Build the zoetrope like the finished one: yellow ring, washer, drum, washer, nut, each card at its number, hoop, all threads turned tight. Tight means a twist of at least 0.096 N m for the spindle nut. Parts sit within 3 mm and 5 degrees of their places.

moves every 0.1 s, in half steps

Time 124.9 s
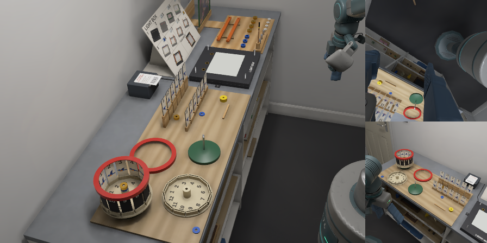C541 R615713543500600500497500400090e622605459

R502498498
E510503
E535509
E570518
E603527
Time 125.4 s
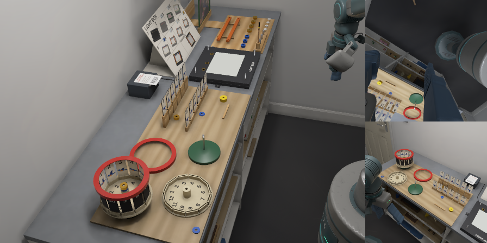C541 R615713543500600500496500400090e622605459

E623532
E624532
E606528
E572519
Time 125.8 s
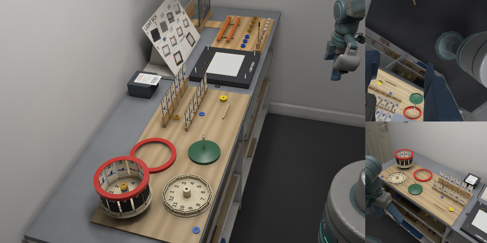C541 R615713543500600500496500400090e622605459

hold
hold
hold
hold
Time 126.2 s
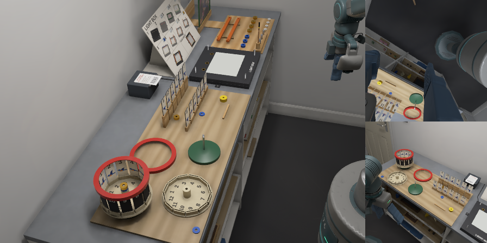C541 R615713543500600500496500400090e622605459

hold
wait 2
B501495500
B504486500
B507473501
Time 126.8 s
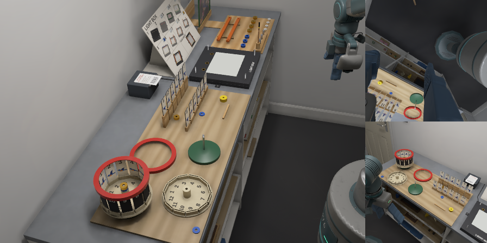C541 R615712544500600500496500400090e621605462

B510461501
B513451501
B516443501
B517436501
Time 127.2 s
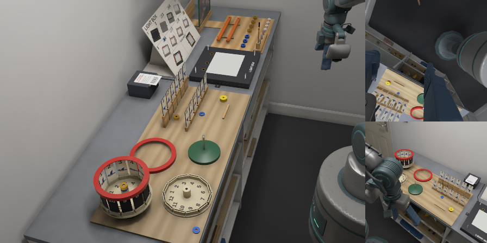C541 R610713563500600500497500400090e617605480

B518432501
B518432501
B518434501
B517438501
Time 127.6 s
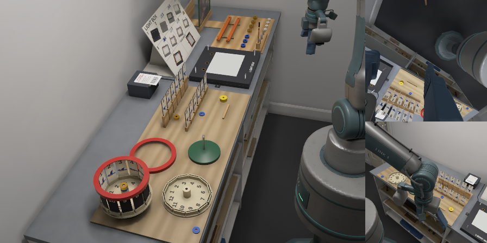C541 R603713591500600500497500400090e611605507

B515444501
B512452501
B510463501
B507475500
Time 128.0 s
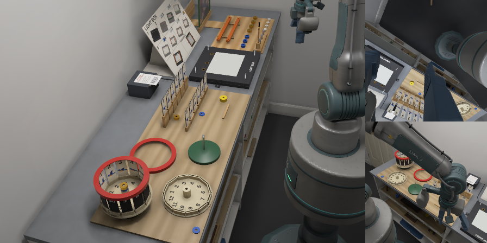C541 R598713611500600500497500400090e606605527

B503488500
hold
hold
hold
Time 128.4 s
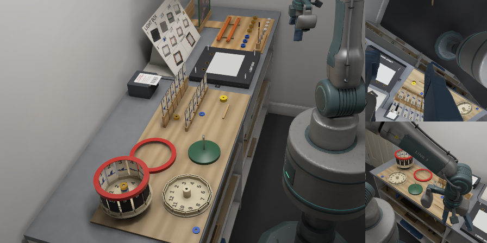C541 R598712613500600500497500400090e605605529

hold
hold
hold
hold
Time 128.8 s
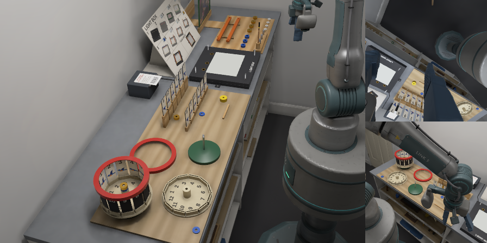C541 R598713613500600500497500400090e605605530

R490508498500494500460
R472524499500486500460
R446548501500474500460
R422566501500464500461
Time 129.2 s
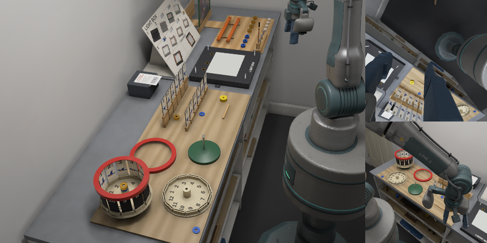C541 R592718614500600500506500400058e604606533

R402582502500456500500
R393590504502450500500
R389596502502448502500
R388596503501448503500
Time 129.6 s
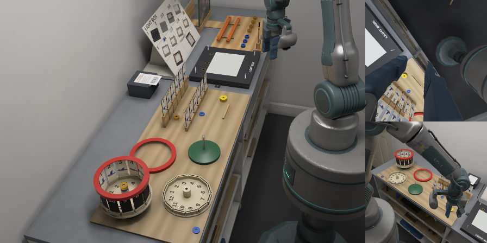C541 R572736615501600500538499408043e594611546

R388596503501448503500
R390596503501446503500
R391596503501446503500
R391594503500448503500
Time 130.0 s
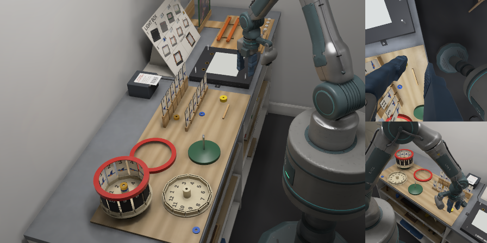C541 R549755616501600499569499428043e579622559

R397592504501452501500
R409586502501456502500
R435578503502470503500
R463568502502482503500
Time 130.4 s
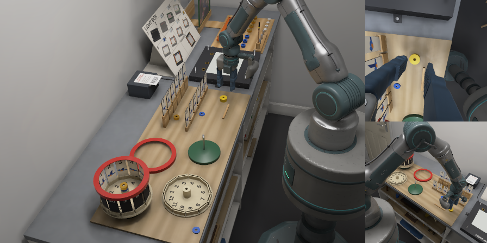C541 R531774616501600500587499451043e564635568

R487550501502492503500
R497532499
hold
R502504499
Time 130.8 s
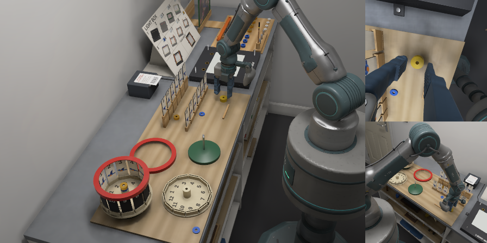C541 R529782617500600500589500454043e561640571

hold
hold
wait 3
R503496496
R503494496
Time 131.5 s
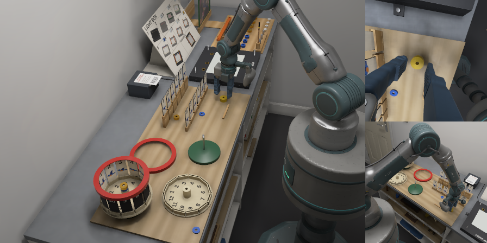C541 R529782617500600500589500454043e561641571

R503494496
hold
hold
hold
R498514501
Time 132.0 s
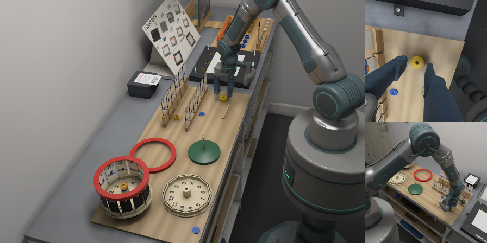C541 R529781616500600500589500454043e561640571

R494528505
R495536503
R498526501500500500500
R503514496
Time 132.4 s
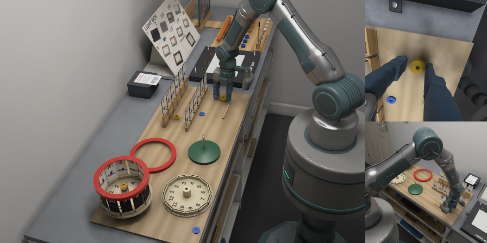C541 R528788617500600500589500454043e559645574

hold
R502498499
R502498499500500500460
R502498499500500500460
R501498497500500500460
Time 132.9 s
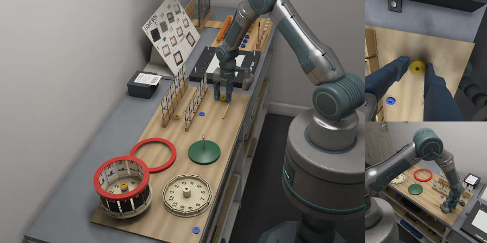C541 R528789617500600500589500454033e559646574

R501496497500500500461
hold
hold
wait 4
R501480497
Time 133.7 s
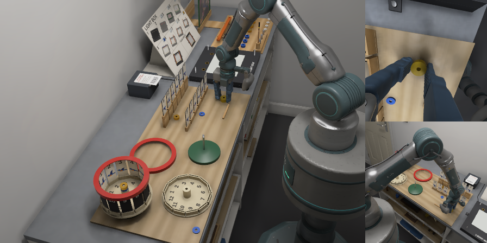C541 R528788617500600500589500454033e559646574

R500462491500496500500
R491440464500484500500
R479432432500468500500
R463436396500452500500
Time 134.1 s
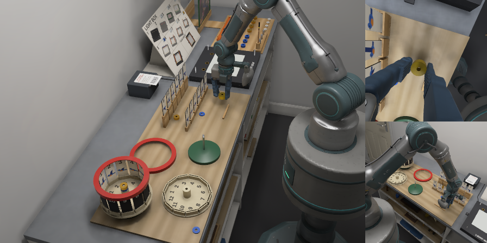C541 R525777609500600500595500467033e560638567

R455448374500440500500
R451458360500434500500
R451458358498432500500
R452458358498432500500
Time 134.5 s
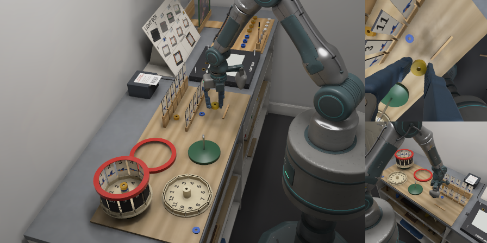C541 R515769581500600501599500512033e557627550

R453458359498434500500
R453460359498434500500
R452462362498436499500
R458464377497442501500
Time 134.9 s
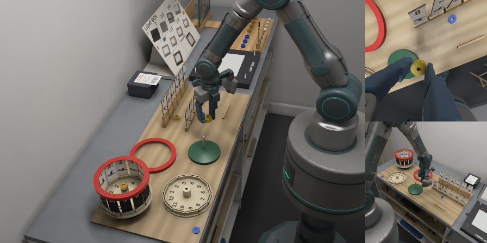C541 R505761554501600502584499554033e555620532

R464470394497450501500
R474482420497462500500
R481498442497472500500
R490512468497484500500
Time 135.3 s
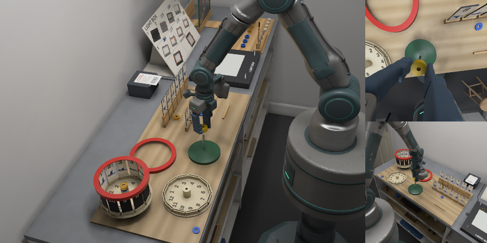C541 R500759539500600501568499573033e555618523

R496518487
R500514497
hold
hold
R501498499
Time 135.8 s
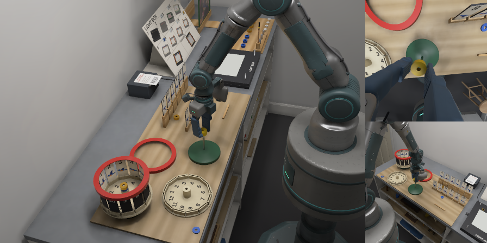C541 R500762538500600500567500574033e552620523

hold
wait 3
R504502502
R507506502501500499500
R506514500
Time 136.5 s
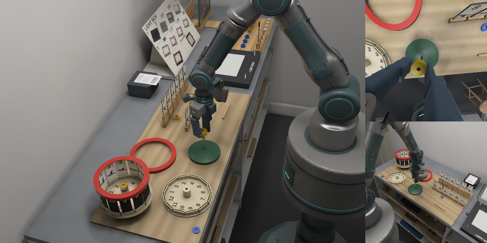C541 R500763539501600500567499574033e552620523

R504520499
R501522499
R501518499
R501510499
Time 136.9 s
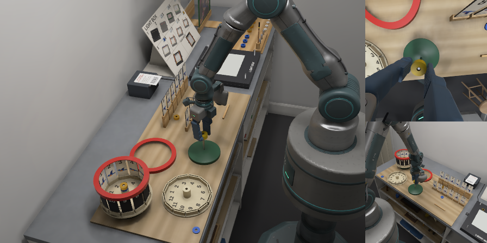C541 R500767539501600501567499574033e549622524

hold
hold
R501502499
R500500500
R500500497
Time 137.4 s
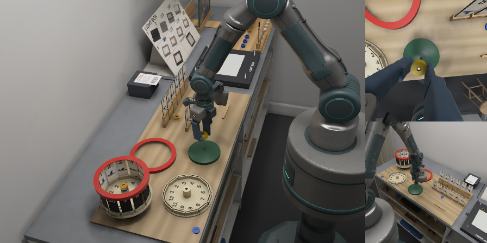C541 R500767539501600500567499574033e549623524

hold
R503500497
R504500496
R506500497
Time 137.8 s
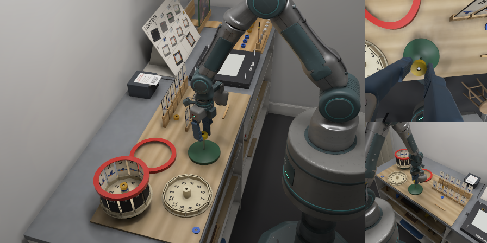C541 R500767539501600501567499574033e549622524

R506500500
hold
R501496501
R501496501
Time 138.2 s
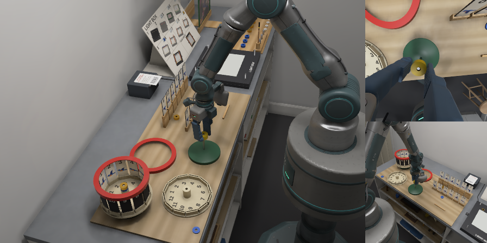C541 R501767539501600501567499574033e549623524

R499496501
R497498500
R499498499
R500500497
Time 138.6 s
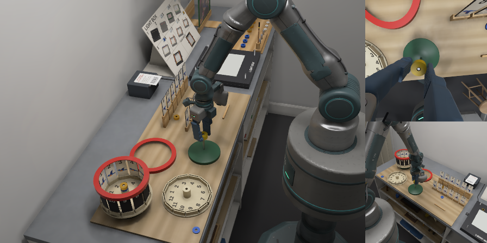C541 R500767539501600501567499574033e548623524

R501500499
hold
hold
hold
R501510499
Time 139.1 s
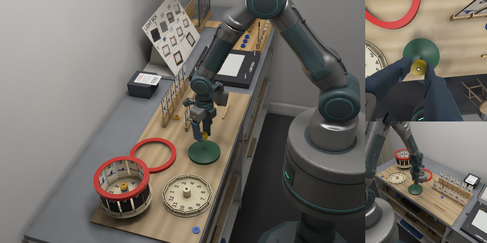C541 R500767539501600501567499574033e548623524

R501524499
R503544500
R503554500
R501556499
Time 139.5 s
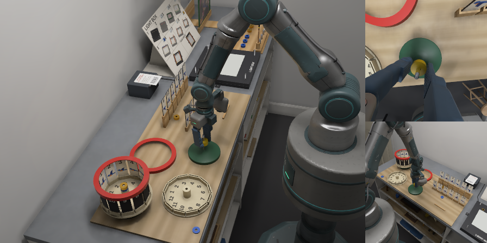C541 R500777539501600501567499574033e543628526

R501548499
R503532497
R504520499500500500510
hold
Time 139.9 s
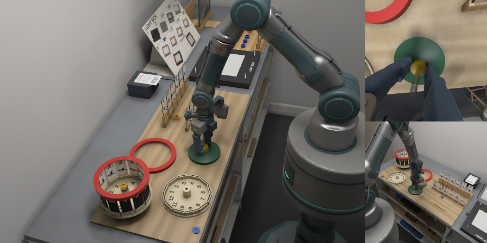C541 R501783539501600501567499574040e538633527

hold
R501498499
R501498499
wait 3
R503484500
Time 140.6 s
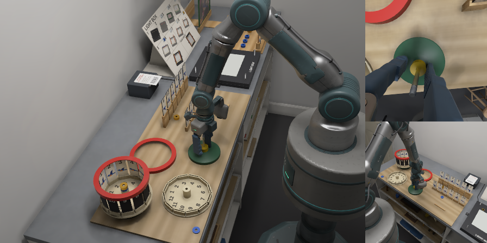C541 R500783539501600501567499574043e537633527

R506468503
R506444503
R503426500
R499410496
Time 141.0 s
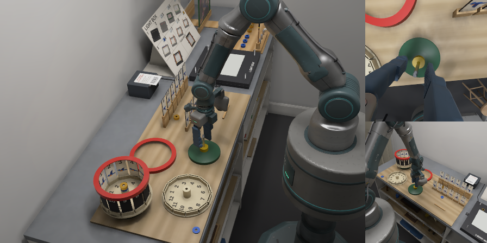C541 R501772540501600501567499574043e544627526

R501406489501498499488
R498424462501496499500
R491452430501494499500
R484486391503490497500
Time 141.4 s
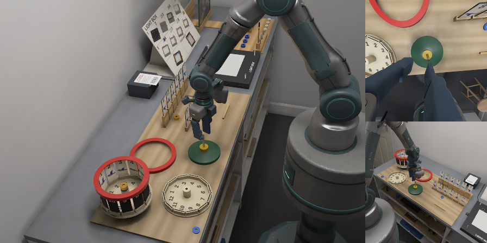C541 R500759530502600502565497576031e553618519

R483508367503488497500
R482524353503486497500
R482528351503486498500
R482530350502486496500
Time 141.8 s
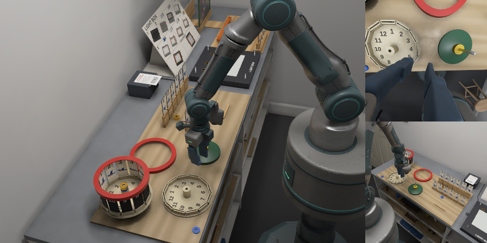C541 R496763502504600506557493582031e548621504

R482530351502486496500
R481532351502486499500
R481530353502488499500
R481528362502488499500
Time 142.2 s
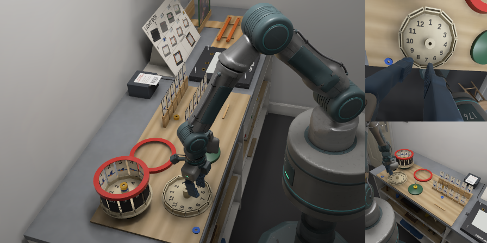C541 R492769472505599510550489586031e542628486

R484526373501488497500
R487524395500490500500
R490522417500492500500
R493532447
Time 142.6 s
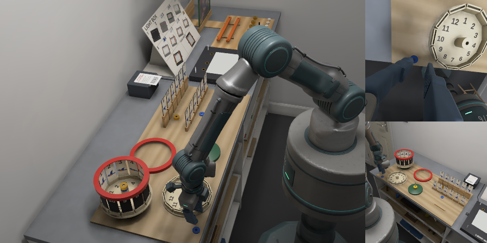C541 R489774452505599512544487589031e539636473

R496546469
R499544489498498501500
R501530497
R501514502
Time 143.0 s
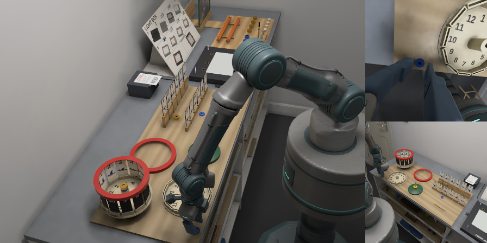C541 R488783449505599512543487590031e535642468

hold
hold
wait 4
R503498505
hold
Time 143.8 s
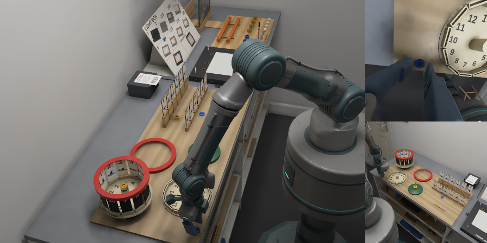C541 R488783450505599511543488590031e535643468

hold
hold
R504510503
R506522504
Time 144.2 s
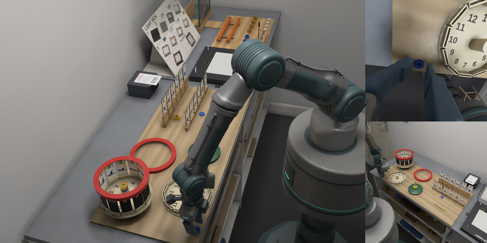C541 R488785450505599511543487590031e535643468

R505528502
R500522496
R490512478
R480504458
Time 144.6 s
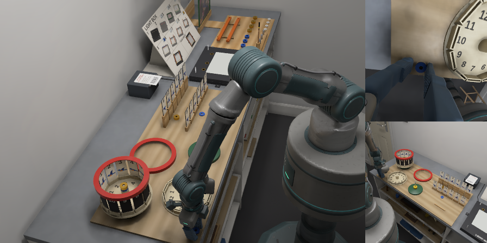C541 R487789447505599512543487590031e532647467

R474498446
R477498447
R483498459502500499500
R490498478505500497500
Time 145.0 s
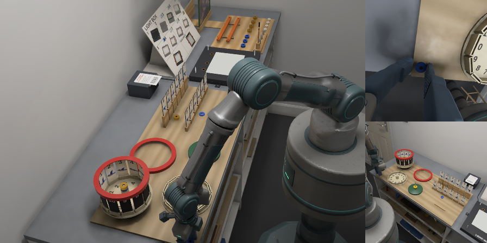C541 R483789438506599513542486589031e532652461

R495498489509500496500
R497498495511502495500
R501498497514500493500
R503500501516500492500
